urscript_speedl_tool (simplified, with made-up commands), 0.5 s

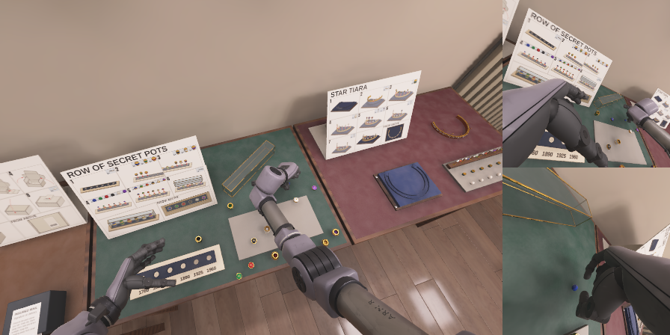R 156 843 418, 42 90 -11, 25 0 97, 12, tips 16 28 109, 22 65 110, 5 44 75, -11 40 67, -27 38 60. L -224 641 82, 83 43 35, 47 -22 -85, 96, tips 15 12 123, 26 -105 124, 5 -106 125, -16 -106 122, -40 -102 103. Base. Head -17 60. Camera 877, 0 87 50, 100 0 0

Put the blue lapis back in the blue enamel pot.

right: speedl(in_tool([0.008, 0.010, 0.039, 0.01, 0.00, 0.03]), a=5)
right: rq_move(223)
right: set_thumb([0.000, 0.000, 0.000])
right: set_index([0.000, 0.000, 0.000])
right: set_middle([0.000, 0.000, 0.000])
right: set_ring([0.000, 0.000, 0.000])
right: set_little([0.000, 0.000, 0.000])
left: speedl(in_tool([0.000, 0.000, 0.000, 0.00, 0.00, 0.00]), a=5)
left: rq_move(0)
left: set_thumb([0.000, 0.000, 0.000])
left: set_index([0.000, 0.000, 0.000])
left: set_middle([0.000, 0.000, 0.000])
left: set_ring([0.000, 0.000, 0.000])
left: set_little([0.000, 0.000, 0.000])
set_base([0.000, 0.000, 0.000])
set_head([0.00, 0.00])
